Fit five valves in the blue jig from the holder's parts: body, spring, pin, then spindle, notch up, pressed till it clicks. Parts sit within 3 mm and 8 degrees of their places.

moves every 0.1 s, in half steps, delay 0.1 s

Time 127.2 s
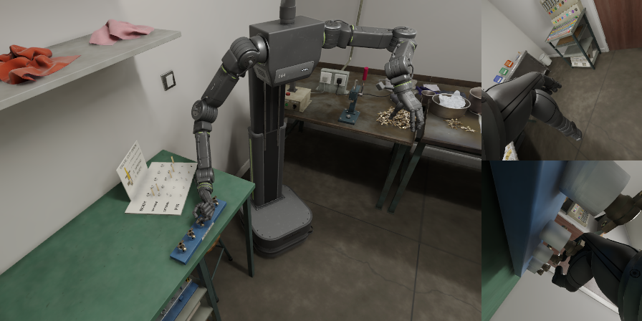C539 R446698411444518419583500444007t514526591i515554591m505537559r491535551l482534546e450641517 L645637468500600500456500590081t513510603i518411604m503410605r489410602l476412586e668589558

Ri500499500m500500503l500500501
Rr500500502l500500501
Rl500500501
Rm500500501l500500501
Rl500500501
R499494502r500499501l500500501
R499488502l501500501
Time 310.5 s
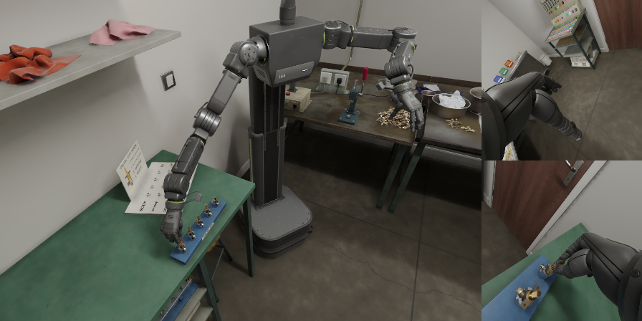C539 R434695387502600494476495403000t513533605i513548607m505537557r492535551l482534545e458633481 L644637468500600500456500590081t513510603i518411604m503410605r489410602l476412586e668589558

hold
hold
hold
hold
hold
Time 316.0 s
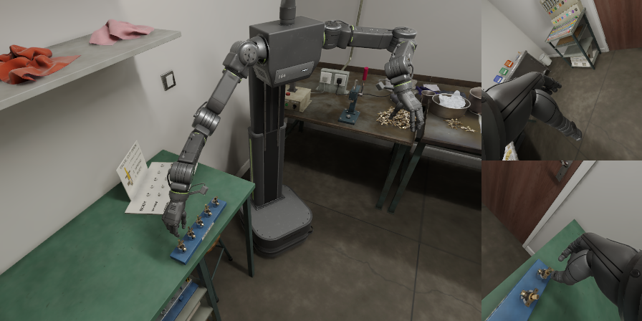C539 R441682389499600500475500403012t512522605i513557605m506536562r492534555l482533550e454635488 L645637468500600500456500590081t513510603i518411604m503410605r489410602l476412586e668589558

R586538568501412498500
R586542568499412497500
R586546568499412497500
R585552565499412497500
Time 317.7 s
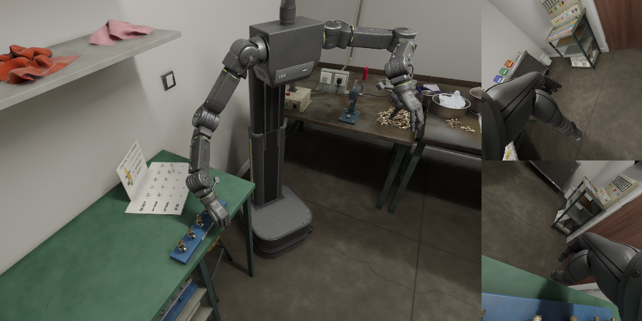C539 R471706411499600500572501431012t512522605i513557605m506536562r492534555l482533550e454639496 L645637468500600500456500590081t513510603i518411604m503410605r489410602l476412586e668589558

R478498510509500524500
R474498513511500529500
R474496513511500529500
R480498511509500524500
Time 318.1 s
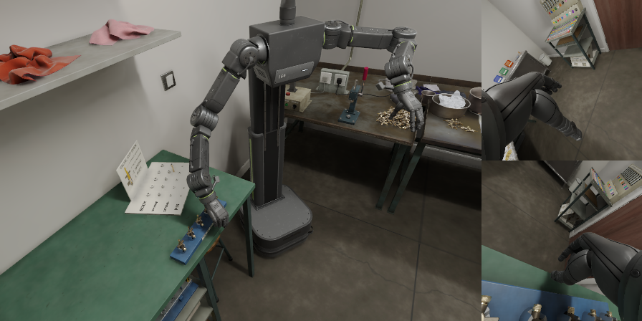C539 R467706413488599505571512431012t512522605i513557605m506536562r492534555l482533550e451637495 L645637468500600500456500590081t513510603i518411604m503410605r489410602l476412586e668589558

R486498508507500516500
hold
hold
hold
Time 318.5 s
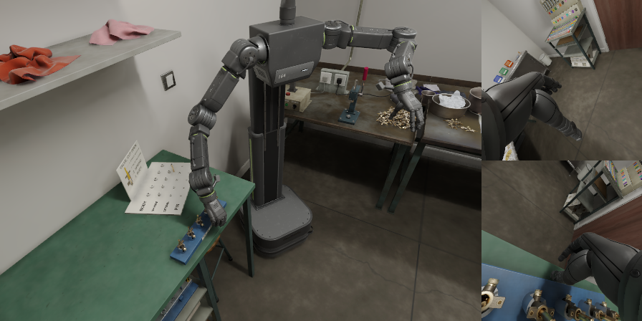C539 R465706414479597509570521432012t512522605i513557605m506536562r492534555l482533550e451636495 L645637468500600500456500590081t513510603i518411604m503410605r489410602l476412586e668589558

hold
R498500503497500494500
R495502504495500488500
R494504506493500484500
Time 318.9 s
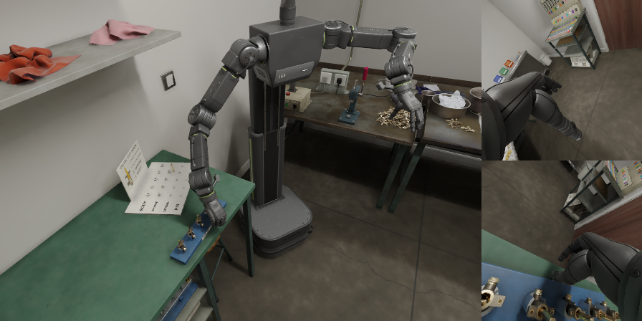C539 R464706414481598508570519431012t512522605i513557605m506536562r492534555l482533550e450636495 L645637468500600500456500590081t513510603i518411604m503410605r489410602l476412586e668589558

R494504506493502484500
hold
hold
R499500502499500497500
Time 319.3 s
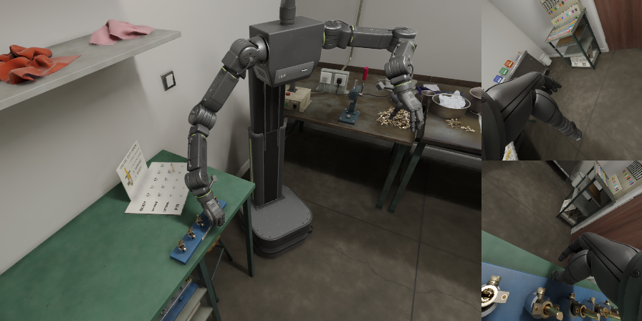C539 R464706414488599505571512430012t512522605i513557605m506536562r492534555l482533550e451637497 L645637468500600500456500590081t513510603i518411604m503410605r489410602l476412586e668589558

hold
R499498502
hold
R499494502
R500474504500502500500
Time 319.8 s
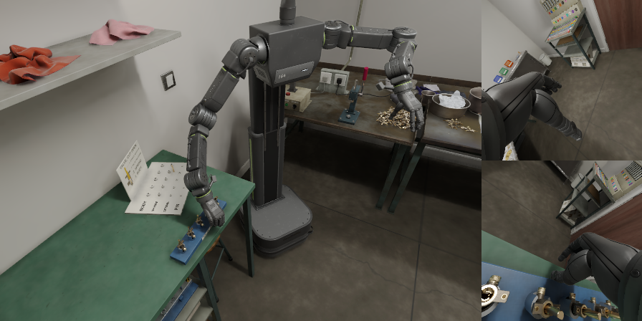C539 R464707414489599505571512431012t512522605i513557605m506536562r492534555l482533550e451637496 L645637468500600500456500590081t513510603i518411604m503410605r489410602l476412586e668589558

R500452507500508500500t501498500i500502500
R501438522498528499500t501493500i500508500
R501436535494552499500t500491500i500509500
R500444548492570498500e478510591
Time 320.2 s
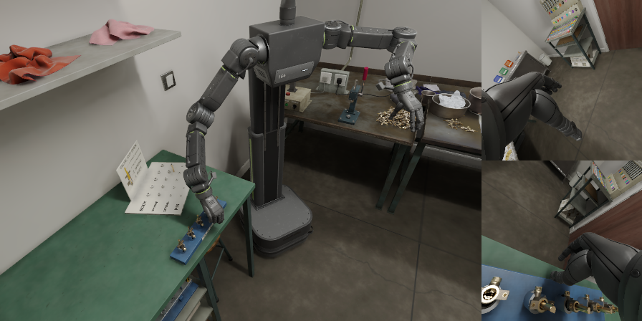C539 R464699416489599506562511423021t513516605i513563606m506536562r492534555l482533550e446635502 L645637468500600500456500590081t513510603i518411604m503410605r489410602l476412586e668589558

R498452556491580499500e500528601
R496462560491586499500
R491468560490590501500
R488474560489590503500
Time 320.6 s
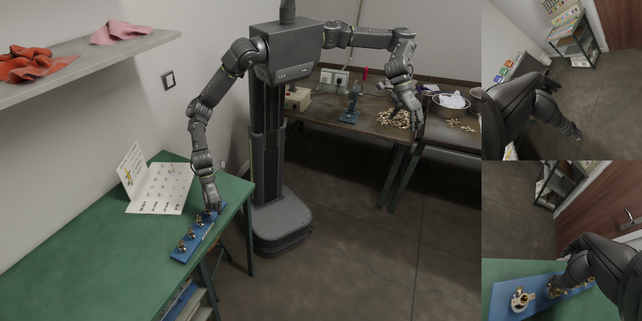C539 R464693424492600506529508405026t512513605i513566605m505536562r492534555l482533550e447640518 L645637469500600500456500590081t513510603i518411604m503410605r489410602l476412586e668589558

R488480560488590505500
R488488560490588506500
R490500557493584505500
R492516546495566504500
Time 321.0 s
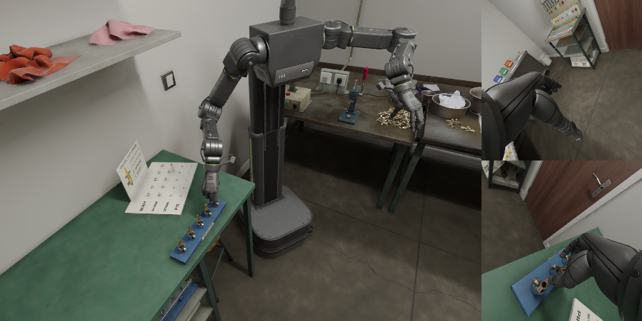C539 R462690433492600504482502402026t512512605i513566605m505536562r492534555l482533550e460649530 L645637468500600500456500590081t513510603i518411604m503410605r489410602l476412586e668589558

R495528532497548505500
R498526520
R498518511
hold
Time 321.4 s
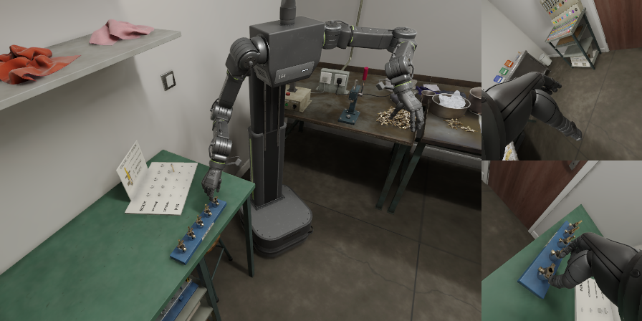C539 R462693438491600504458500409026t512512605i513566605m505536562r492534555l482533550e468652533 L645637468500600500456500590081t513510603i518411604m503410605r489410602l476412586e668589558

R499502502500502500500
R501500503
hold
R499502502
R499510502497500501500
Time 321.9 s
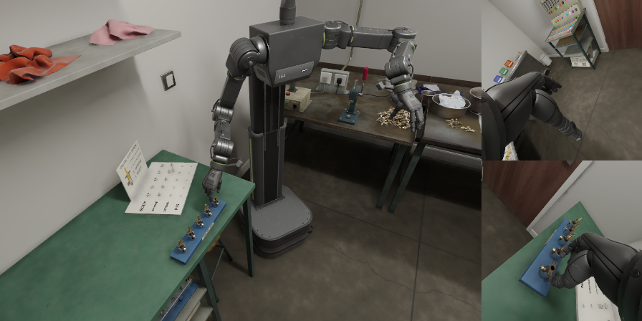C539 R462694438491600504457500410026t512512605i513566605m505536562r492534555l482533550e468653533 L645637468500600500456500590081t513510603i518411604m503410605r489410602l476412586e668589558

R498518503495500501500
R497526505
R497526505
R497520505
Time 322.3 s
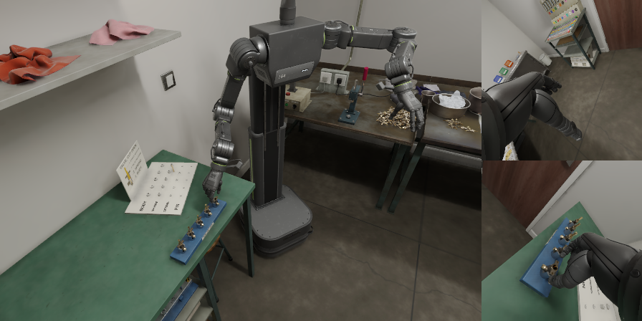C539 R461697438490600502457498410026t512512605i513566605m505536562r492534555l482533550e470653534 L645637468500600500456500590081t513510603i518411604m503410605r489410602l476412586e668589558

hold
hold
hold
hold
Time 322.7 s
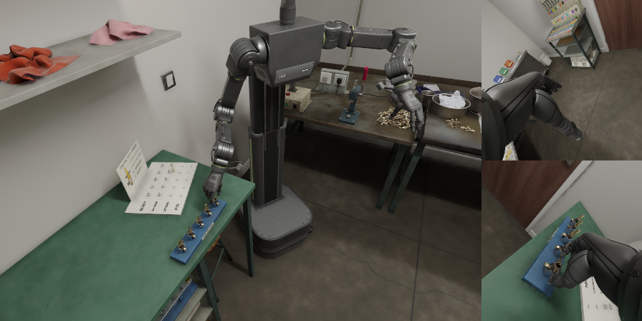C539 R461699438490600502457498410026t512512605i513566605m505536562r492534555l482533550e470653534 L645637468500600500456500590081t513510603i518411604m503410605r489410602l476412586e668589558

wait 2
Rt500506500i500495500
hold
Rt500506500i500495500
Rt500505500i500494500
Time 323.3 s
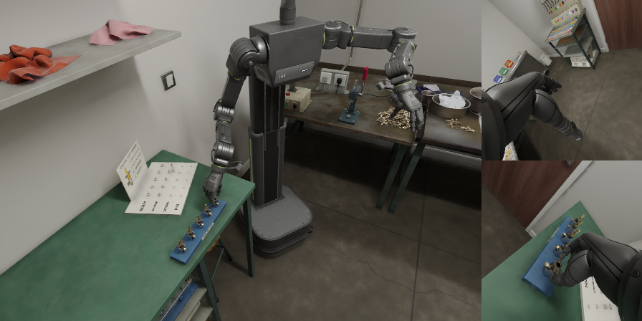C539 R461699438490600502457498410018t512518605i513561606m505536562r492534555l482533550e470653534 L645637468500600500456500590081t513510603i518411604m503410605r489410602l476412586e668589558

Rt500505500i500494500
Rt500502499i500497499
Rt501507498i501493498m500500499r500500499l500501499
Rt501508498i501492498m500500497r500500497l501500498
hold
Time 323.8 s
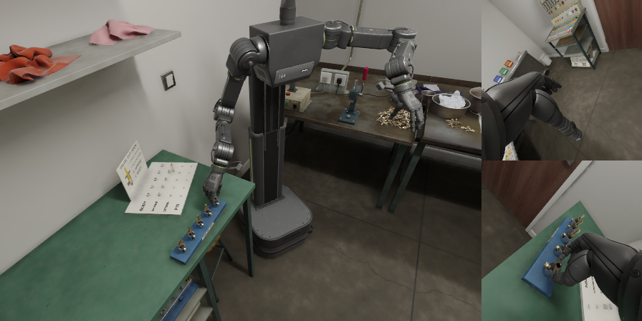C539 R461699438490600502457498410016t512519604i513560605m506536561r492534554l482533549e470653534 L645637468500600500456500590081t513510603i518411604m503410605r489410602l476412586e668589558

Ri501492499m500500497l501500498
Rm500500497r500500498l500500498
Rr500500498l500500498
hold
Rm500500497r500500498l500500498
hold
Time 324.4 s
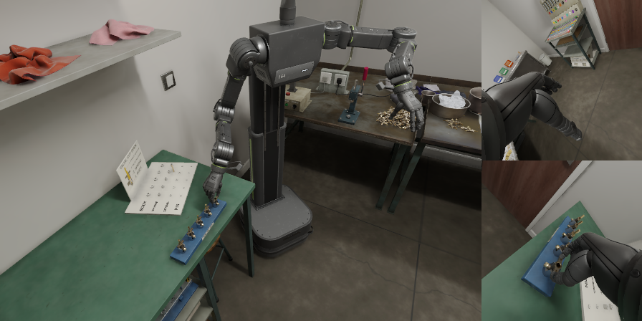C539 R461699438490600502457498410016t512519604i513560606m506537556r492534551l482533546e470653534 L645637468500600500456500590081t513510603i518411604m503410605r489410602l476412586e668589558

R496498502499500495500
R490498506495500485500
R487494506492500482500m500501500r500501499l500501499
R489490507
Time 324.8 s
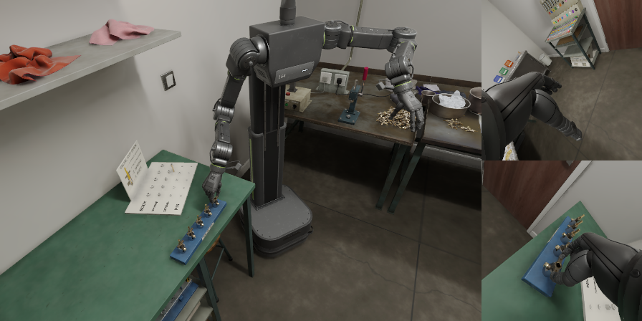C539 R461699439496600500456498410016t512519604i513560606m506537554r492534549l482533545e469652535 L645637468500600500456500590081t513510603i518411604m503410605r489410602l476412586e668589558

R494484503495500493500
R496480502
R499478502r499501499l500501500
R499476502
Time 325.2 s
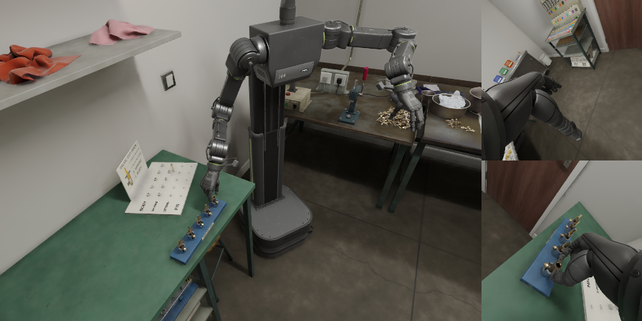C539 R460696439499600498456498410017t512519604i513560606m506537555r492535548l482534544e467651537 L645637468500600500456500590081t513510603i518411604m503410605r489410602l476412586e668589558

R499482502
R499488502
hold
hold
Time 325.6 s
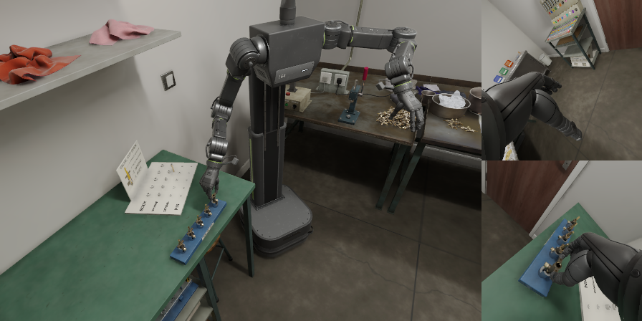C539 R460694439499600498456498410017t512519604i513560606m506537555r491535548l482535544e467651537 L645637468500600500456500590081t513510603i518411604m503410605r489410602l476412586e668589558

hold
R499486502
R499474502
R495470504
R493474505
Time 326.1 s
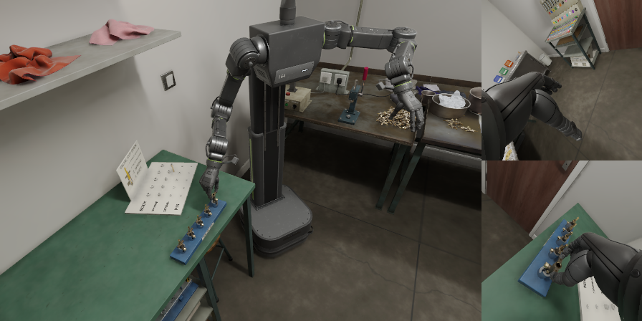C539 R460691439499600498456498410017t512519604i513560606m506537555r491535548l482535544e466651537 L645637468500600500456500590081t513510603i518411604m503410605r489410602l476412586e668589558

R478482510501504498500
R463490513504508498500
R444496517506512497500
R431502516510518494500
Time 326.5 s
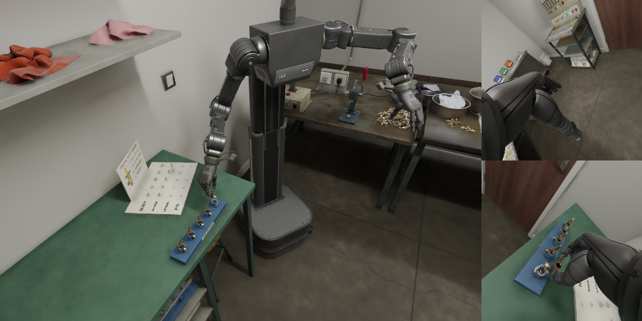C539 R456689440500600499454499411017t512519604i513560606m506537555r491535548l482535544e464650537 L645637468500600500456500590081t513510603i518411604m503410605r489410602l476412586e668589558

R419510504514524492500
R413518491518530489500
R407532474522538485500
R403540460525546480500
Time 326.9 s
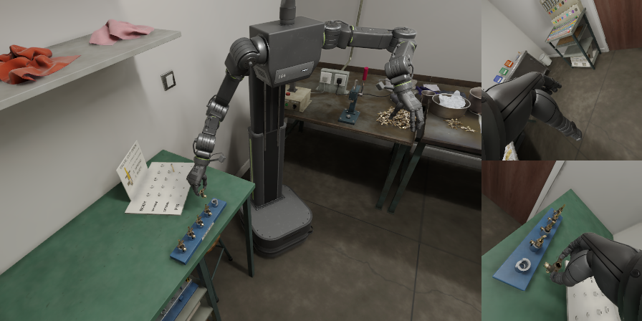C539 R444691441505600506443508418017t512519604i513560606m506537555r491535548l482535544e461649531 L645637469500600500456500590081t513510603i518411604m503410605r489410602l476412586e668589558

R409542454526552475500
R416538457524556474500
R434526467522560474500e483476393
R446516478519564474500e469464413
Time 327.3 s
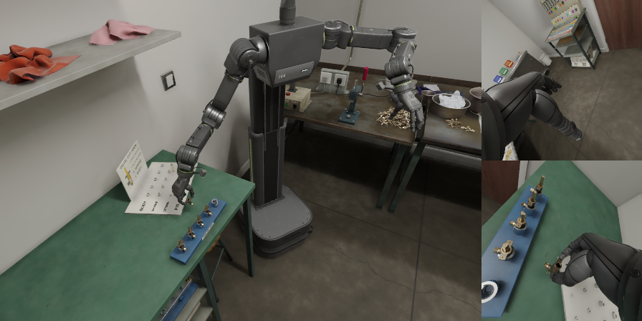C539 R429699434524596517424529442017t512519604i513560606m506537555r491535548l482535544e459648513 L645637468500600500456500590081t513510603i518411604m503410605r489410602l476412586e668589558

R455508486516568472500e449450432
R461506491513572473500e440440445
R465504493509576473500e444440454
R470504496507578472500e456448461
